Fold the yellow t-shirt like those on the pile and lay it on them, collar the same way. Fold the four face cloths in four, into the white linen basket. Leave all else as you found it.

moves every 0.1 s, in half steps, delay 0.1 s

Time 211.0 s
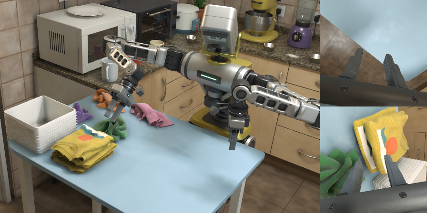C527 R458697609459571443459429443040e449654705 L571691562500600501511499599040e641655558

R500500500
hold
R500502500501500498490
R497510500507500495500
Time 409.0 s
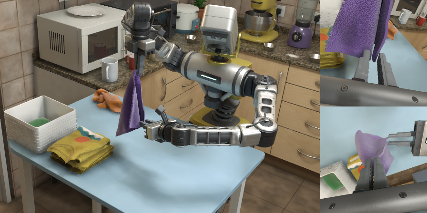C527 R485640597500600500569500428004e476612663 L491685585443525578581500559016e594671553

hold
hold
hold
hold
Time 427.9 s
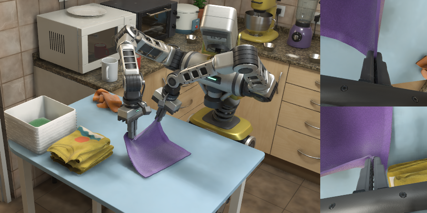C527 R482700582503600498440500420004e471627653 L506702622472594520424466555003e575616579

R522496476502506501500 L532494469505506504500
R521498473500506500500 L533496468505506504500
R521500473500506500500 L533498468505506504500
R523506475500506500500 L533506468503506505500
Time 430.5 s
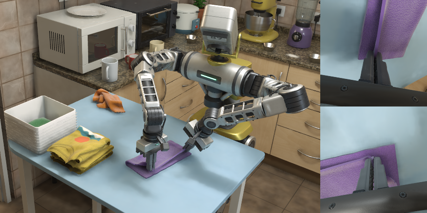C527 R501720561501600500428500431004e489645629 L534719595465587536439450562003e615639555

R503504493e502514494 L505498494
R501508496e497516498 L501500498
R500510500e497510498 L500502500
R500510500e498506499 L500502500
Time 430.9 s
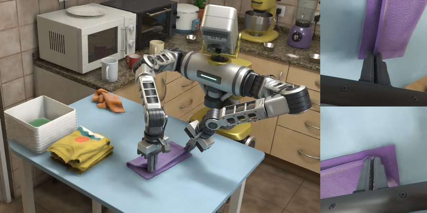C527 R502721559500600500428500430004e490648628 L535719593465587536439450562003e616639555

Re500504497
hold
hold
hold
R492514491500500500523 L503500500500500500510
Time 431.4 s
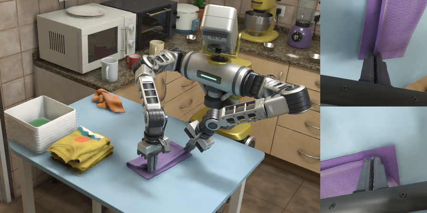C527 R502721559500600500428500431004e490648628 L535720593465587536439450562003e616639555

R484516485500500500540 L504494498500500500515
R483504483502500501530 L510480488
R487484487502500501507 L517466483500502503500
R491476493500500500500 L520458478495508506500
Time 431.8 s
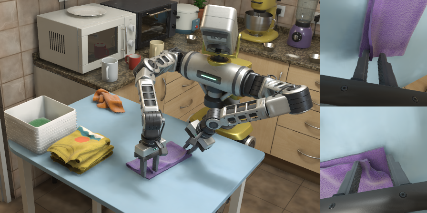C527 R499722557500600501428501431046e492651627 L536718593465587536439450562018e618639555

R494474501 L519454477488514508500
R492474507501500498500 L517454478483518512500
R490480510502500497500 L517454478482522516500
R487484510502500497500 L517456478482524516500
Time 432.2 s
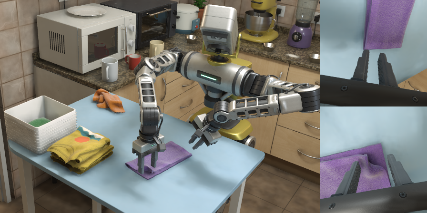C527 R497717556501600501428501431050e492650627 L540710588463587533446451569018e629639557

R484486513502500497508 L516458477480524515508
R486490514 L516460477479524517500
R487494513504500498500 L516462477479524517500
R490498510 L517464475480524515500
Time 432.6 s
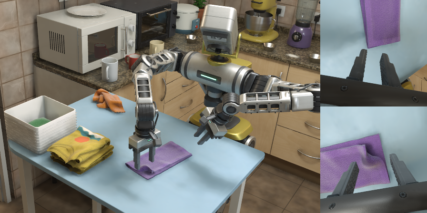C527 R494714559503600503428504431058e489648629 L544699583457586527468458585026e638640560

R493500509 L516466474480524515500
R491500511501500498500 L514468473482524516500
R490500510 L515468471481524518500
R493500509502500497500 L515470468479524517500
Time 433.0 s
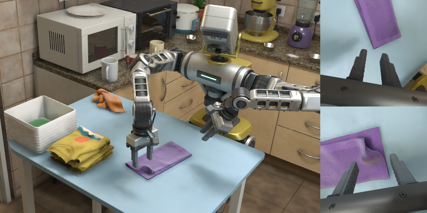C527 R492713561504600504428506431058e487647630 L547692578451584523488468594026e646644563

R494500508 L514472470479524517500
R494500508501500498500 L512474469480524515500
R494500508501500498500 L512474466482522516500
R494500508 L513476464482522516500
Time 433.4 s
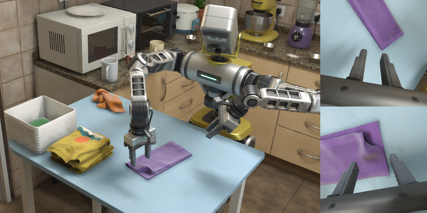C527 R491714563505600506428508431058e485647631 L550686572446582519506481598026e652648566

R497500507501500498500 L513478467480522515500
R496500505501500498500 L510484475484520513500
R498500503 L505490481490514510500
R499500502501500498500 L503496490493506505500
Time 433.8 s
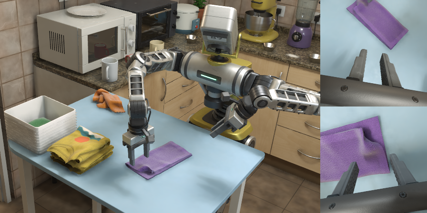C527 R490713564506600506428509431058e484647632 L553681564439577518525497597026e656651568

hold
hold
hold
R502512501
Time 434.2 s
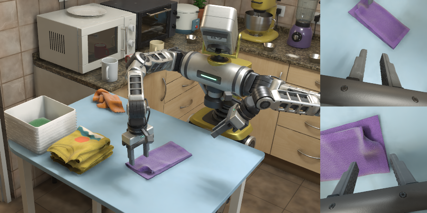C527 R490713565507600507428510431058e484647632 L554680563438576518528500596026e657652569

R502520501
R502524501
R501524498
R503526500
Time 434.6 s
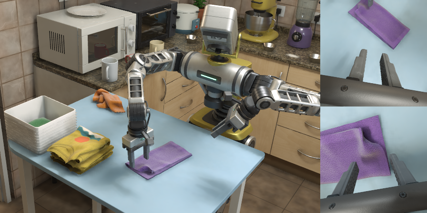C527 R490717565507600507428510431058e483648632 L554680563438576518527500596026e657652569

R503522500
R502514501
hold
hold
